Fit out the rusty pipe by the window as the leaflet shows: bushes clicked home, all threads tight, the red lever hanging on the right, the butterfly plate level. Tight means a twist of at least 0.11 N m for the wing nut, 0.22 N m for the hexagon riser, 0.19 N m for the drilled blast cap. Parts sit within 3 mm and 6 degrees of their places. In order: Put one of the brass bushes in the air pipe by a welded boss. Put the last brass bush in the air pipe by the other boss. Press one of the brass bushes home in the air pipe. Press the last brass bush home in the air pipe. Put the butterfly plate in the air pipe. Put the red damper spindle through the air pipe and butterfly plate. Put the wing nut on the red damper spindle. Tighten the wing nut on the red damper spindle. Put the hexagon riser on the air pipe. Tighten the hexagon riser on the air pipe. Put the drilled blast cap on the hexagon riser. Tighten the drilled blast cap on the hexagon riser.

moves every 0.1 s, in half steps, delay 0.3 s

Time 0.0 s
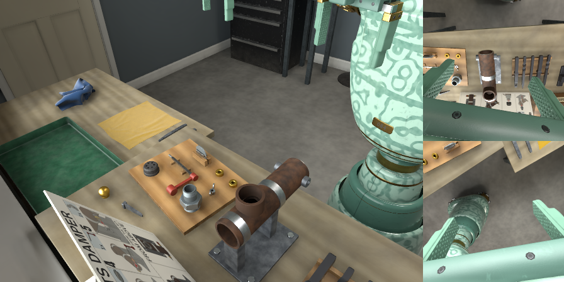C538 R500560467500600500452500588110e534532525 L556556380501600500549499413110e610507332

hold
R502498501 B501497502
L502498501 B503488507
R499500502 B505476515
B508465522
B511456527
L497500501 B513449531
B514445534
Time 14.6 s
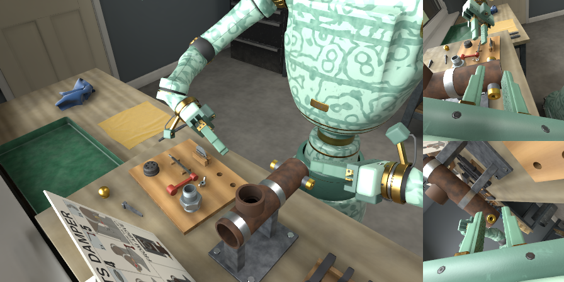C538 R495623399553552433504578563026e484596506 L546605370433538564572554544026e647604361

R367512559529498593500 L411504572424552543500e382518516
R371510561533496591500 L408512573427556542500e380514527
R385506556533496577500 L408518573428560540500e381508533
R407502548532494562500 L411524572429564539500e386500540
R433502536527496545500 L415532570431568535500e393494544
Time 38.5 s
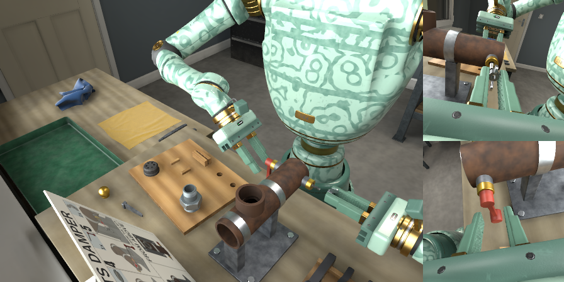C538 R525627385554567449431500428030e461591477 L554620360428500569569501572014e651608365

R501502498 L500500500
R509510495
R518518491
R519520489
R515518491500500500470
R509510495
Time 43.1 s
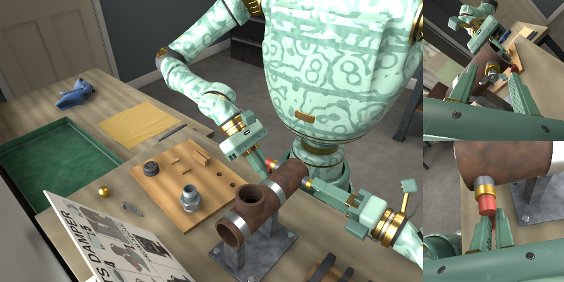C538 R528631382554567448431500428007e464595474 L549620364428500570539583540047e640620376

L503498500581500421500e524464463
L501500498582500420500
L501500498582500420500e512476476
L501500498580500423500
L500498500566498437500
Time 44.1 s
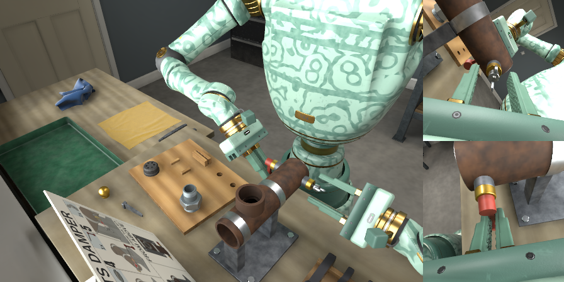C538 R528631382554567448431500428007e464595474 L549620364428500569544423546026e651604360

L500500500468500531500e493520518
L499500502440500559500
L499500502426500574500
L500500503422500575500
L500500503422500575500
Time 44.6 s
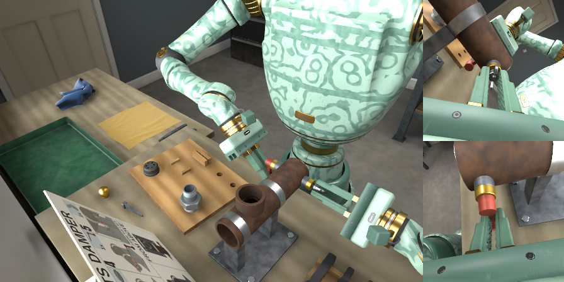C538 R528631382554567448431500428007e464595474 L549620364428500569553436555014e650605360

L500500503422500575500e473538540
L499500502422500575500
L499500502422500576500
L500500503422500576500e464534538
L500500503422500575500
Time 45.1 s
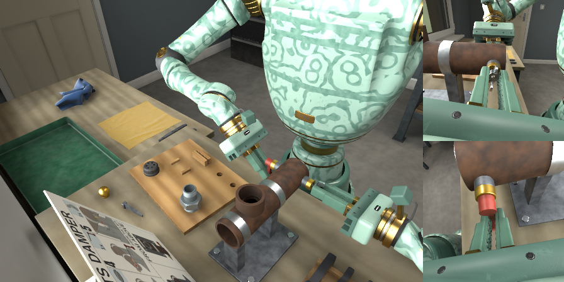C538 R528631382554567448431500428007e464595474 L549620364428500569566528569014e646614369

L500500503422500576500e457530537
L500500503422502576500
L500500503422500576500e452522534
L500500503423500577500
L500500503422500576500e452516531
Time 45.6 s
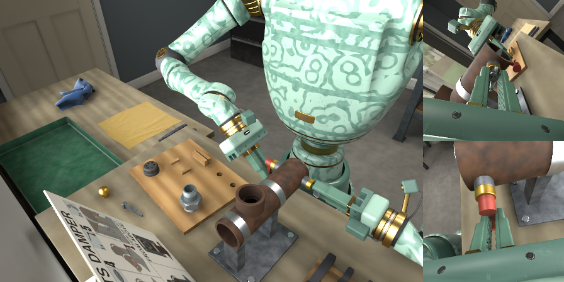C538 R528631382554567448431500428007e464595474 L549620364428500569521595522014e637622379

L499500504428500571500
L499500504454500545500
hold
hold
L500500503499502502500
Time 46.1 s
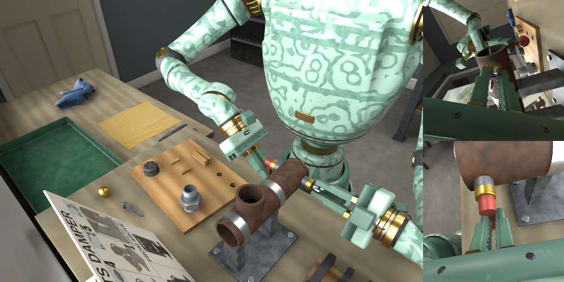C538 R528631382554567448431500428007e464595474 L549620364428499569459581458014e626627387

hold
hold
L500500503501500498533
hold
hold
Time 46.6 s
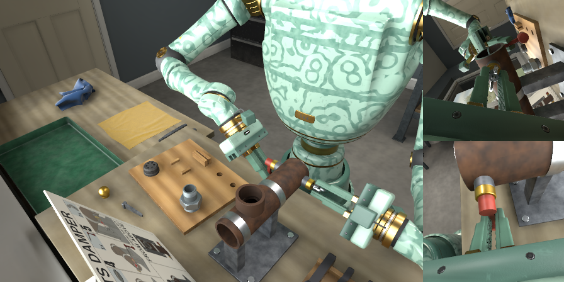C538 R528631382554567448431500428007e464595474 L549620364428499569456578455014e625627387

hold
L500498500504500495500
L500498500533500468500e513496490
L499500502564502439500
L502500501580502423500e544486471
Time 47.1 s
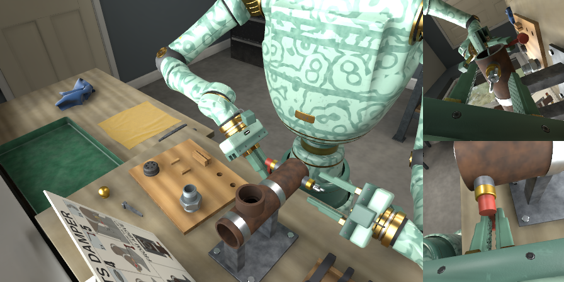C538 R528631382554567448431500428007e464595474 L549620364428499569457579456047e625627388

L503500500582500420500
L501500498582498420500e545480469
L500500500582500420500
L500498500584500421500e539474464
L501498498581498421500
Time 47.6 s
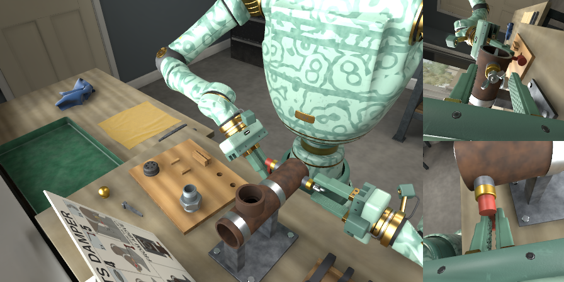C538 R528631382554567448431500428007e464595474 L549620365428500570512598513047e633624382

L501500498581498421500
L503500500582500420500e531466461
L501500498584500421500
L501500498583500423500
L501500498582498420500e522464463
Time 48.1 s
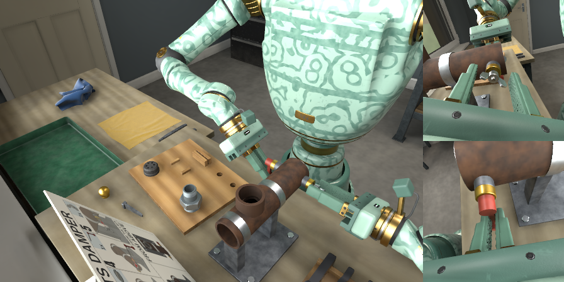C538 R528631382554567448431500428007e464595474 L549620365428500570568524570047e645615370

L501500498580500423500
L503500500566500437500
L501498498548500454460
L501498498526500474460
L500500500509500492468
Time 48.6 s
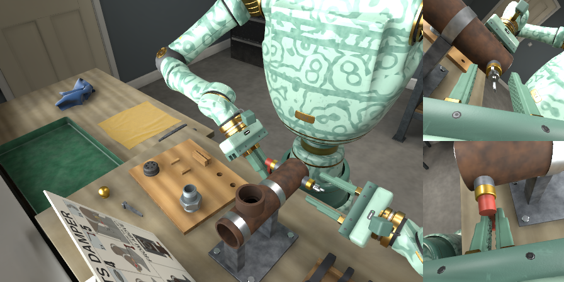C538 R528631382554567448431500428007e464595474 L548620364428499570555437556047e649607362

L502500501
L502500501493500505500
L502500501468500531500
L502500501440500559500
L502500501424500572500e486538537
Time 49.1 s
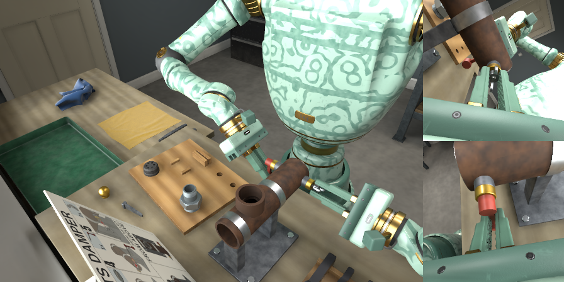C538 R528631382554567448431500428007e464595474 L549620364428499570543421544014e650604359

L502500501422500576500
L502500501422500576500
L500500500423500577500
L500500500424500575500e470538540
L502500501423500574500
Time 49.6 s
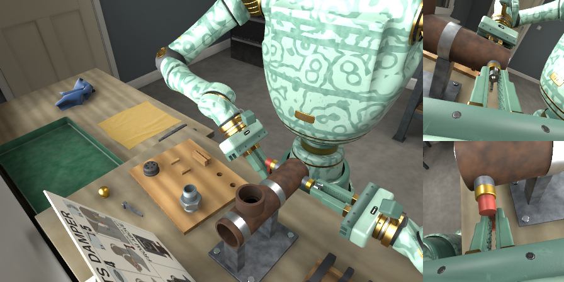C538 R528631382554567448431500428007e464595474 L549620364428500569569489572014e648611366

L500500503423500574500
L499500502422500576500e462530538
L499500502423500577500
L499500502424500575500e456524536
L500500503423500574500
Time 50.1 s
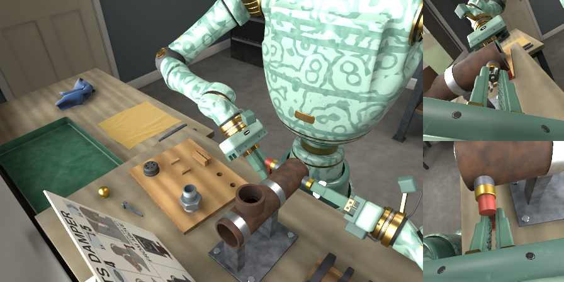C538 R528631382554567448431500428007e464595474 L549620364428500569544577546014e641619375

L500500503423500574500e454520532
L500500503422500575500
L499500502428500571500e455514528
L500500503454500545500
hold
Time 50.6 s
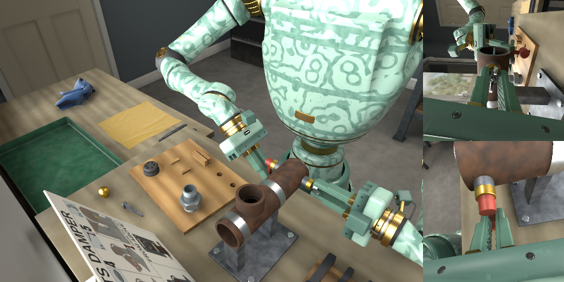C538 R528631382554567448431500428007e464595474 L549620364428500569480596480014e630625384

L500498503497500503500
hold
L500498503500502500533
hold
L500498500
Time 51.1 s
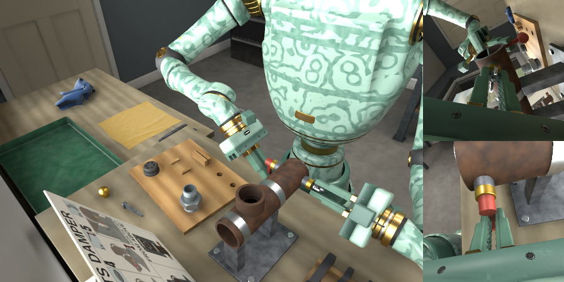C538 R528631382554567448431500428007e464595474 L549620364428500569457578455014e624627388

hold
L500500500507500495500
L503500500535500466500e518496491
L503500500564500436500
L501498498580500423500e547484471
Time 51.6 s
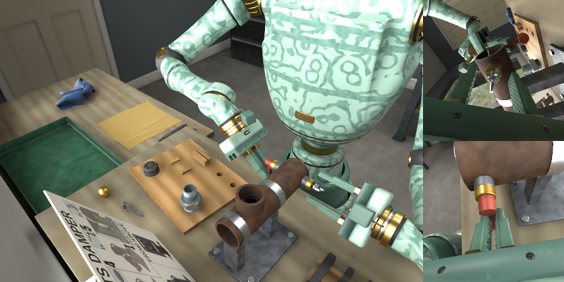C538 R528631382554567448431500428007e464595474 L548620365428500570457578456047e624627388

L501500498584500421500
L501500498585500420500e545478467
L503500500583500418500
L501498498582500420500e540474466
L501498498582498420500
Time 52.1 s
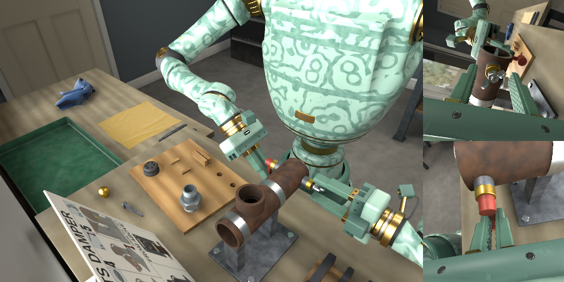C538 R528631382554567448431500428007e464595474 L549620364428500570512598513047e633624382

L501500498582498420500
L503500500582500420500e533466462
L501500498584500421500
L500500500584500421500
L501500498583500418500
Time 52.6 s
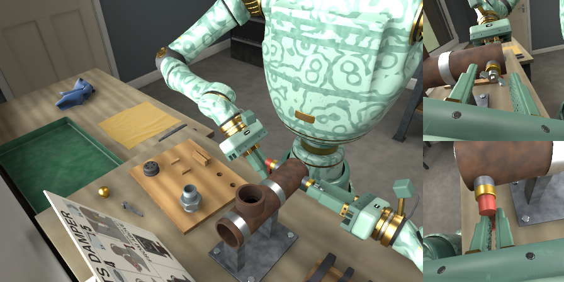C538 R528631382554567448431500428007e464595474 L549620364428500570566532568047e644616372

L501498498581500421500e518464468
L501498498567498436500
L502500501548498454460
L502500501524500476460
L501500498509500492471
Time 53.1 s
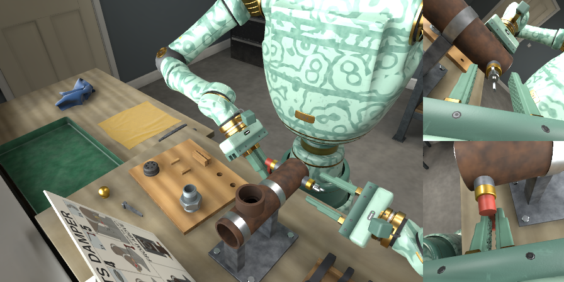C538 R528631382554567448431500428007e464595474 L549620364428499570553435554047e649606361

hold
L501500498493500505500
L500500500467500532500
L500500500440500559500
L500500500424500572500e485538534
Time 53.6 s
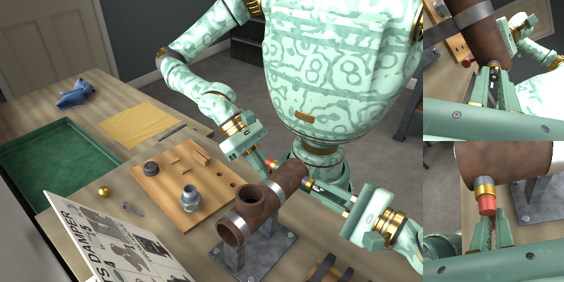C538 R528631382554567449431500428007e464595474 L549620365428500569541420543014e651604359

L500500500422500575500
L502500501422500576500
L502500501422500576500e476538540
L502498501422500576500
L500500500422502576500
